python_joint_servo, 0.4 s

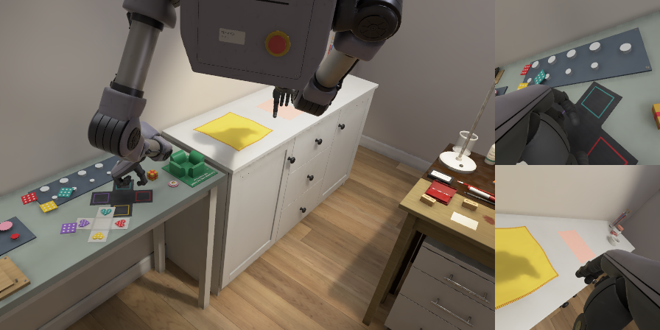R joints 28 -14 59 162 51 -170, 623 -14 195, 0 0 -100, 100 0 0, 96, tips 15 -12 123, 26 105 124, 5 106 125, -16 106 122, -40 102 103. L joints -34 9 93 -18 -62 109, 152 389 42, 5 -24 -97, 9 -97 25, 21, tips 15 -22 108, 23 -71 110, 5 -44 74, -11 -40 66, -27 -37 59. Torso joints 777. Base. Camera -827 -127 872, 83 12 -55, 20 -97 10
right.servo_j([0.486, -0.252, 1.030, 2.822, 0.891, -2.976])
right.gripper.move(0.096)
right.move_thumb(0.015, -0.012, 0.123)
right.move_index(0.026, 0.105, 0.124)
right.move_middle(0.005, 0.106, 0.125)
right.move_ring(-0.016, 0.106, 0.122)
right.move_little(-0.040, 0.102, 0.103)
left.servo_j([-0.595, 0.151, 1.616, -0.306, -1.086, 1.908])
left.gripper.move(0.021)
left.move_thumb(0.015, -0.022, 0.108)
left.move_index(0.023, -0.071, 0.110)
left.move_middle(0.005, -0.044, 0.074)
left.move_ring(-0.011, -0.040, 0.066)
left.move_little(-0.027, -0.037, 0.059)
torso.move(0.777)
base.move(0.000, 0.000, 0.000)

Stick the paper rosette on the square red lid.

right.servo_j([0.487, -0.253, 1.029, 2.818, 0.891, -2.974])
left.servo_j([-0.596, 0.152, 1.617, -0.305, -1.084, 1.909])
left.move_thumb(0.015, -0.021, 0.108)
left.move_index(0.023, -0.072, 0.110)
base.move(-0.016, 0.009, -0.152)
